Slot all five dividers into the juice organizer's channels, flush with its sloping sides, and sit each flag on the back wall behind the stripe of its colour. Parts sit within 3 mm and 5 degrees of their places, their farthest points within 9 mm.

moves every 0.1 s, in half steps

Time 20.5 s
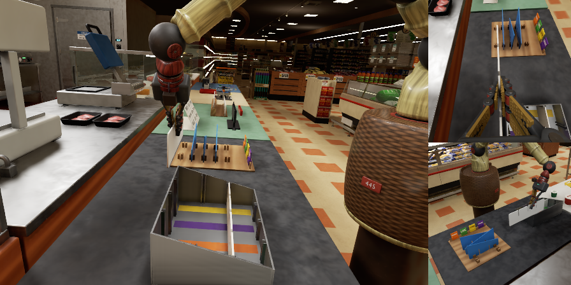C517 R478550445502583555600499498003e563432423

R537474390
R535472392
R540476393
R542482393
R545488393
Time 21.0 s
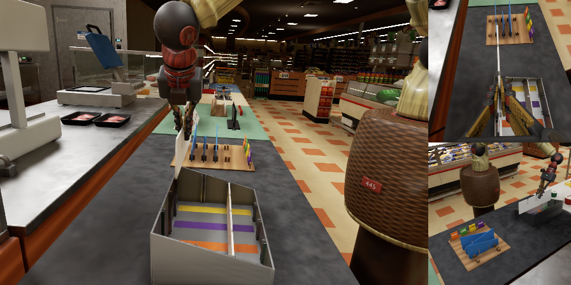C517 R488545416502584555600499497003e569428409

R545496393
R544510397
R542526403
R533544427
R523554451
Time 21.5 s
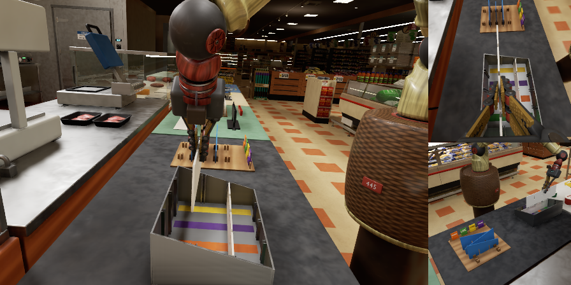C517 R498550390503583555600499497003e573432394

R512548478
R505532494
R503514503
hold
hold
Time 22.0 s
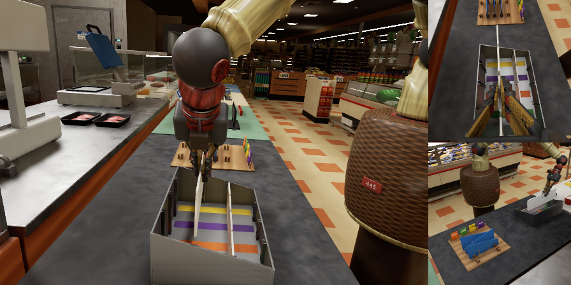C517 R500558386503584555600498497003e572437391

hold
hold
hold
R500496506
R499498507
